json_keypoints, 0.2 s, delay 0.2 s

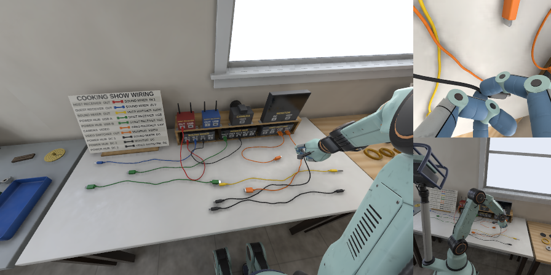R 398 -318 64, 38 -12 -92, 87 -28 40, 13, tips 0 27 99, 8 1 130, -8 2 130. Base. Head -8 45. Camera 61 199 596, 70 -10 -71, -14 -99 0
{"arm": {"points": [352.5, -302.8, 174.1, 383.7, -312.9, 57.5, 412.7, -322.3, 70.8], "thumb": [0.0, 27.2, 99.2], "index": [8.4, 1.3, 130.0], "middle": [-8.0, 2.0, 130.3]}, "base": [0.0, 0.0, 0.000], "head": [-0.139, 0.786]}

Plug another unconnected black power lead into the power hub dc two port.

{"arm": {"points": [361.2, -237.4, 182.0, 397.7, -246.8, 67.6, 416.0, -251.4, 75.6], "thumb": [0.0, 27.1, 99.2], "index": [-2.7, 0.1, 122.8], "middle": [4.7, 1.8, 121.7]}, "head": [-0.139, 0.788]}
